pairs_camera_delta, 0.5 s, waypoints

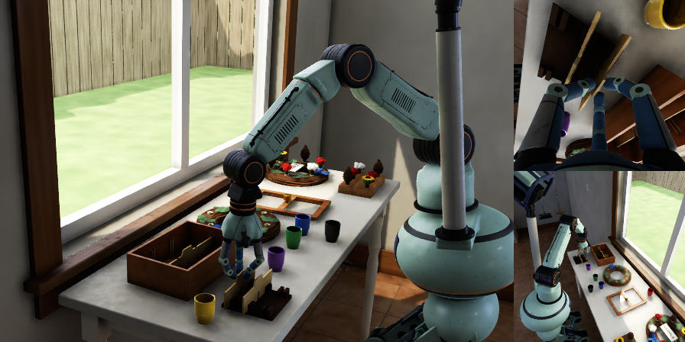R -39 234 1419, -5 95 29, -91 -16 38, 16, tips 0 -15 146, 14 8 146, -14 8 147. Base. Camera 716, 4 -95 -30

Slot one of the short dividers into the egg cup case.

position x=+0 y=+1 z=+0 rotation rx=+0.0 ry=+0.0 rz=+0.1 grip=-13 thumb thumb_x=+0 thumb_y=+3 thumb_z=+0 index index_x=-6 index_y=-4 index_z=+0 middle middle_x=+6 middle_y=-3 middle_z=+0 | base forward=+0 left=+0 turn_left=+0.0
